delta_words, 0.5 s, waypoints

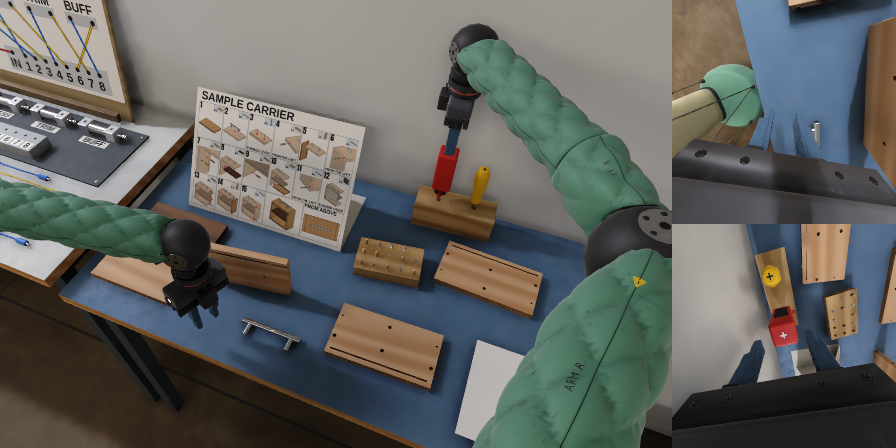R 250 672 805, 0 100 0, -32 0 -95, 58. L -261 861 487, -1 99 -10, 69 8 72, 28. Base. Camera 931, 0 76 65, 100 0 0

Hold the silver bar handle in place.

R down 1 L right 96 down 27 away 15 tipaway 6 ccw 21 B500500500
